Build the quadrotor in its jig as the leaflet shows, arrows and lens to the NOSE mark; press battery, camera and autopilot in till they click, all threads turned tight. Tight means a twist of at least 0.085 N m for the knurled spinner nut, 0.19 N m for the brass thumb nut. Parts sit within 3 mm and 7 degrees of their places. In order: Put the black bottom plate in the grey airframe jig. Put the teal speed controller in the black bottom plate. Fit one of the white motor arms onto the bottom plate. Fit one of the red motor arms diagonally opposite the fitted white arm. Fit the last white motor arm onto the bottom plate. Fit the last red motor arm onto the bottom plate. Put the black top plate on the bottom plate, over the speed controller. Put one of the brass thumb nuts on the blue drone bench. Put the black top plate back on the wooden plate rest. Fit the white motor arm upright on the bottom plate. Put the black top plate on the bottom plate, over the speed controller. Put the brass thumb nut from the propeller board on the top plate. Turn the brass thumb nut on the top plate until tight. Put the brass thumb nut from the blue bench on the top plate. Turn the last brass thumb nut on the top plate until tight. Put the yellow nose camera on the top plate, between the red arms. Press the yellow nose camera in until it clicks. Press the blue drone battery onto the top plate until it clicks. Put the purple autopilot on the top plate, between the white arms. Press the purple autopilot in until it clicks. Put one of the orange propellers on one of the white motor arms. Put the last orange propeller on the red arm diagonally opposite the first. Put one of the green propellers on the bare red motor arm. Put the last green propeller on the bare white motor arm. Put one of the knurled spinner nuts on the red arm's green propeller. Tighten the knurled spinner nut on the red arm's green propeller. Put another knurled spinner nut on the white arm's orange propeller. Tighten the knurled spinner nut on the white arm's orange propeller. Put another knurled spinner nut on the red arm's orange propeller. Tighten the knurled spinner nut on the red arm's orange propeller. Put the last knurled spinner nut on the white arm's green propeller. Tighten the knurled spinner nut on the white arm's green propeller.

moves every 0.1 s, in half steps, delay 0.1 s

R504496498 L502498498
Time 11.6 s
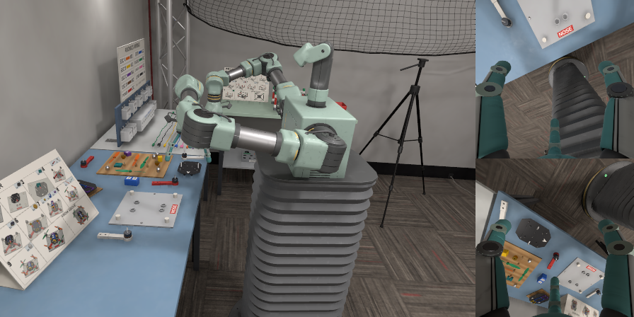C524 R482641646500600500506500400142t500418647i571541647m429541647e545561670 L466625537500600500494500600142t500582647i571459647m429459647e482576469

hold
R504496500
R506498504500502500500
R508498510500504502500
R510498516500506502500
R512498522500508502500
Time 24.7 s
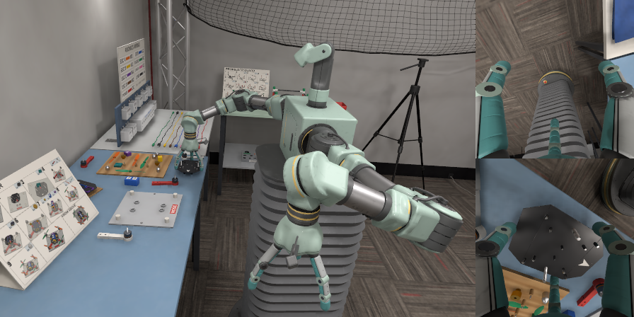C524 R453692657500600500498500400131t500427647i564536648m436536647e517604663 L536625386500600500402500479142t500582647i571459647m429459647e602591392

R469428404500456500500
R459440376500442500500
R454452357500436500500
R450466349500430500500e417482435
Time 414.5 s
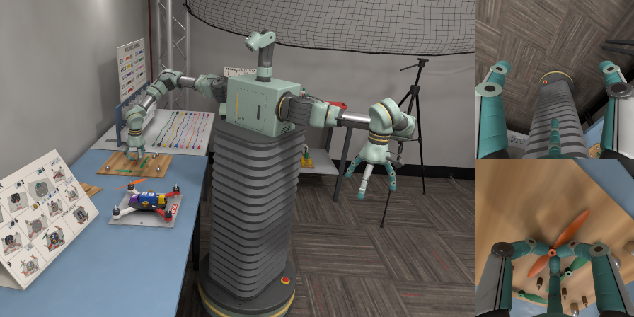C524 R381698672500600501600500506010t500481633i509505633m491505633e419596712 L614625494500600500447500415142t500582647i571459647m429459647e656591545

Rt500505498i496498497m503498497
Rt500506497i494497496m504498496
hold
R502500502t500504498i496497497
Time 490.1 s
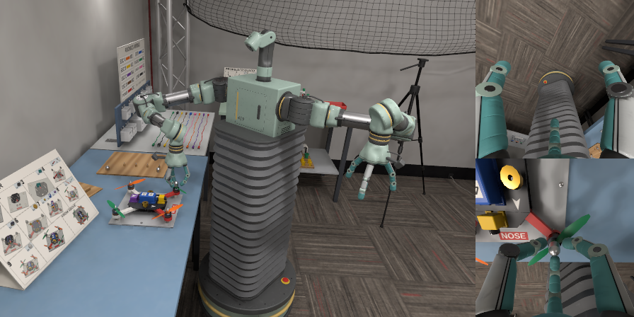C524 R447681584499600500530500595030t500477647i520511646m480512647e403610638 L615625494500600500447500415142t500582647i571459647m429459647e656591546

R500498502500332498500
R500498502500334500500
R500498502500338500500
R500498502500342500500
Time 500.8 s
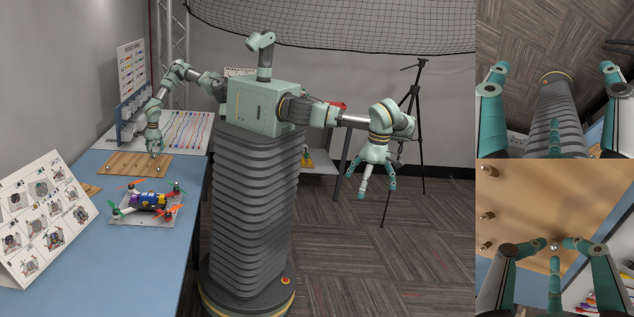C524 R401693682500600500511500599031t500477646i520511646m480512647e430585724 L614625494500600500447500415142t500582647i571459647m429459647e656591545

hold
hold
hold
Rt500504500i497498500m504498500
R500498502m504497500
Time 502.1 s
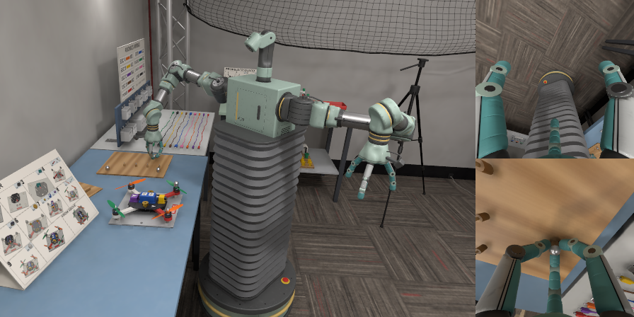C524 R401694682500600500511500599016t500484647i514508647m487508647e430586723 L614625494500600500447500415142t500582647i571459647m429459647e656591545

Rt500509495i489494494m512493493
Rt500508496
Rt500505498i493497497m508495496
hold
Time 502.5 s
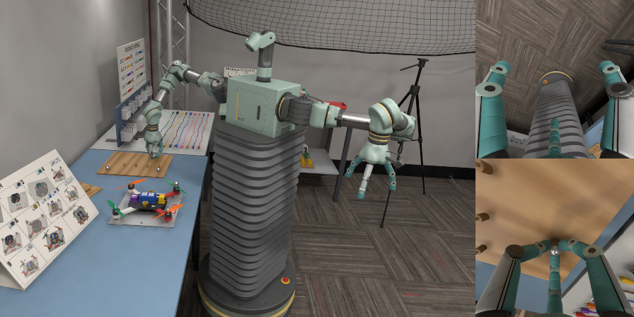C524 R401694682500600500511500599015t500485646i514508646m487507646e430586723 L614625494500600500447500415142t500582647i571459647m429459647e656591545

hold
R502486500
R502472498500498500500
R500458484500490500500
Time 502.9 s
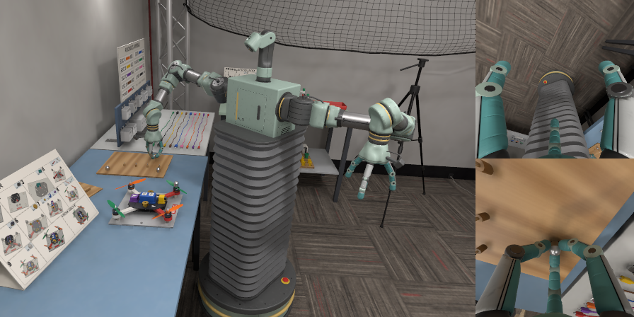C524 R401693682500600500511500599015t500484646i514508646m487507647e430586724 L614625494500600500447500415142t500582647i571459647m429459647e656591545

R500452466500478500500
R499450436500458500500
R497450408500438500500
R495452380500420500500
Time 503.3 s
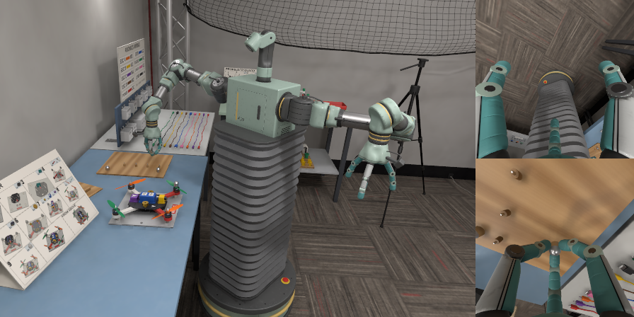C524 R401687676500600500498500600015t500484646i514508646m487507647e431585724 L614625494500600500447500415142t500582647i571459647m429459647e656591545

R496454360500408500500
R496456350500400500500
R496460346498398500500
R496462344498396500500
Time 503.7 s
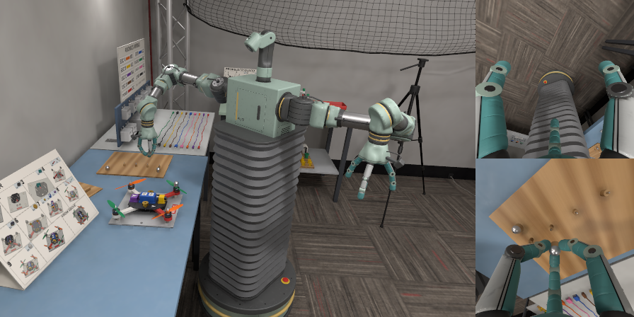C524 R400679652500600500446500584015t500484646i514508646m487507647e420593713 L614625494500600500447500415142t500582647i571459647m429459647e656591545

R496466344498396500500t500506497i492495496m509495496e429558391
R496468344500394500500t500507497
R494470344500394500500i491495495m510495495
R494474342500394500500t500505498i493497497m508496496
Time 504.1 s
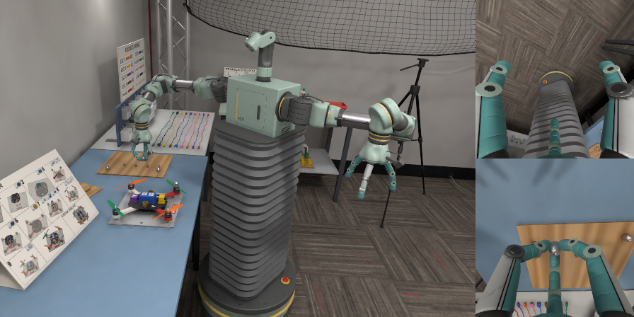C524 R399675628500600500409500542015t500485646i514507646m487507647e409601696 L614625494500600500447500415142t500582647i571459647m429459647e656591545

R496478342500394500500t500506497i492496496m509495495
R496482342498396502500i494497497m508495496
R496486346498398502500
R496494362498406502500t500505498
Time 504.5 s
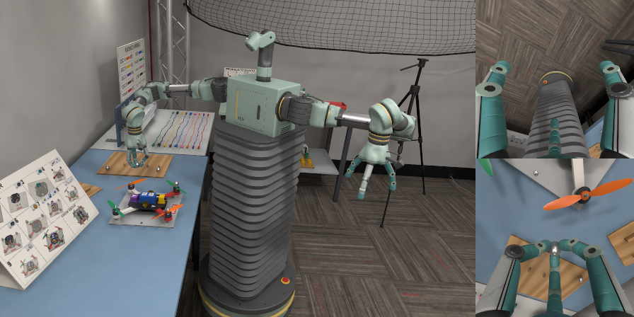C524 R398672603500600500401500487015t500485646i514508646m487507647e402605673 L614625494500600500447500415142t500582647i571459647m429459647e656591546

R497502382500420500500
R497516416500442500500
R499524446500462500500
R498524474498480502500
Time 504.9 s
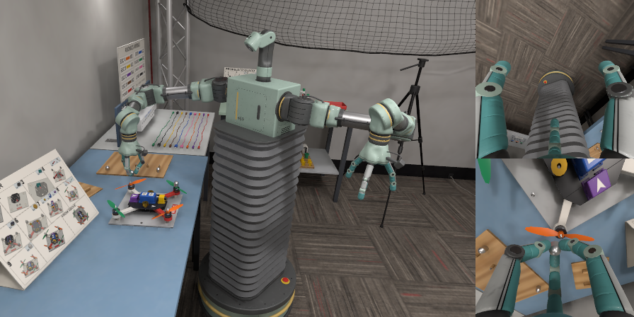C524 R398673587501600500411501454015t500484646i514508646m487507647e401605659 L615625494500600500447500415142t500582647i571459647m429459647e656591546

R500518490
hold
hold
hold
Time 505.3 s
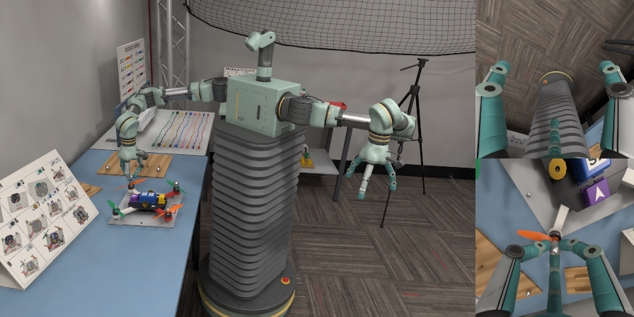C524 R398676585500600500414500449015t500484646i514508646m487507647e401607655 L615625494500600500447500415142t500582647i571459647m429459647e656591546

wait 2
R498500504
R498502504
R496506506
R498510504
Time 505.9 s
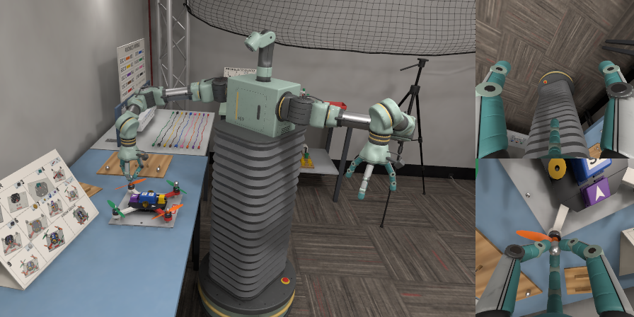C524 R398677585500600499414500449015t500484646i514508646m487507647e401607655 L615625494500600500447500415142t500582647i571459647m429459647e656591546

R498512504
R500512502
R500512502
R500512502
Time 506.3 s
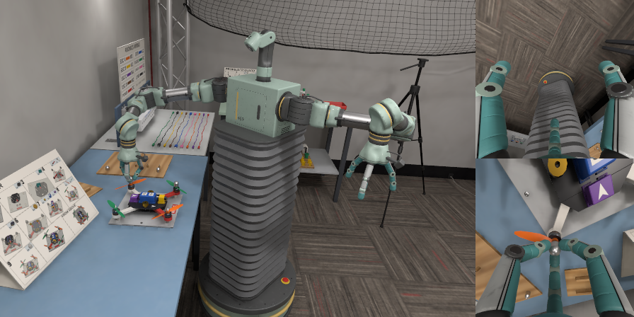C524 R397679585500600500414500449015t500484646i514508646m487507647e401608655 L615625494500600500447500415142t500582647i571459647m429459647e656591546

R500510502
hold
R500502502
Rt500506497i493496496
Rt500507497i492496496m508495496
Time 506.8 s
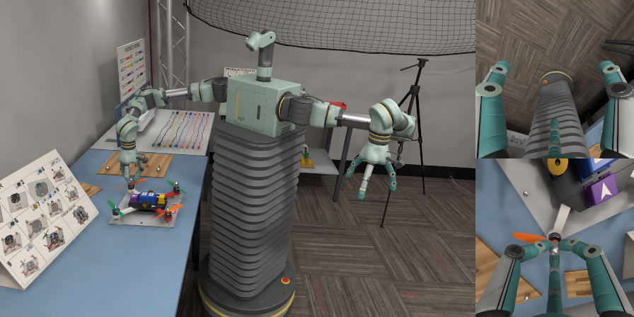C524 R397680585500600500414500449015t500484646i514507646m487507647e401609655 L615625494500600500447500415142t500582647i571459647m429459647e656591546

Rt500508496i491496495m509494495
R500500502500508498500i490495495m510494494
R500500502500548498500
R500498502500598498500
R500498502500638500500
R502498502500660500500
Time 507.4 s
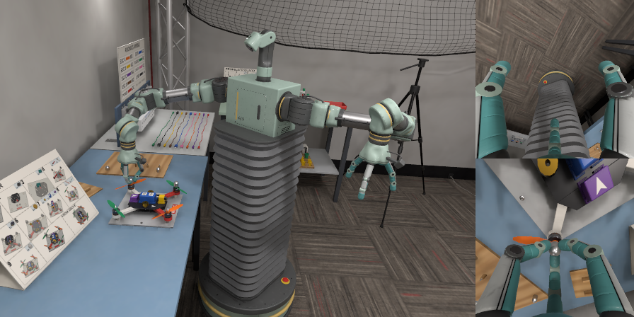C524 R397680585500600500406500465014t500485646i514507646m487507646e401610655 L615625494500600500447500415142t500582647i571459647m429459647e656591546

R502498502500666500500
R502500502498668500500
R502500502498668500500
R500500502498668500500e510540500
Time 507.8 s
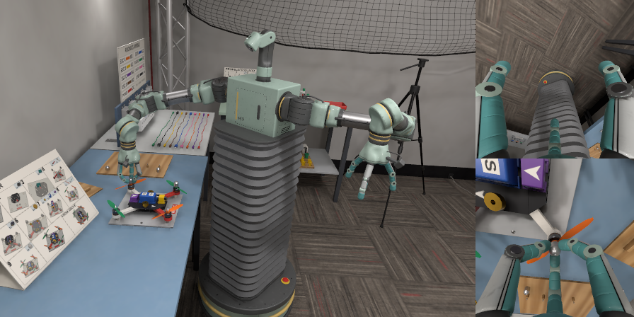C524 R397680585500600499419500558014t500485646i514507646m487508646e403615656 L615625494500600500447500415142t500582647i571459647m429459647e656591546

R500498502500668500500
R500500502500668498500
R500498502500668500500i490497496m510492495
R500500502500668500500e516542494
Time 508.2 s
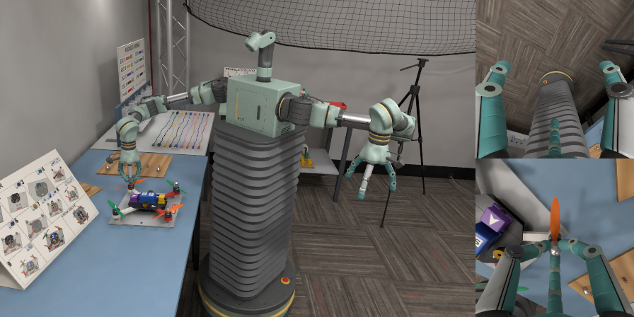C524 R397680585500600499483501599014t500485646i514507646m488508646e404620656 L615625494500600500447500415142t500582647i571459647m429459647e656591546

R500498502500668500500
R500500502500668500500
R500500502498668500500
R500500502500668500500e520546488
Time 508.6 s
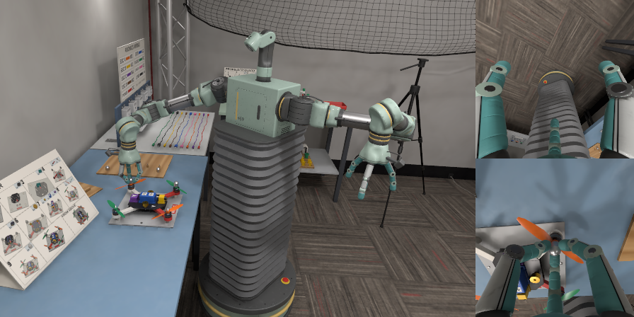C524 R397680585499600500575501567014t500485646i514508646m487507647e407627655 L615625494500600500447500415142t500582647i571459647m429459647e656591546

R500500502500666500500
R500500502500668498500
R500500502500668500500
R500500502500668500500i489496495
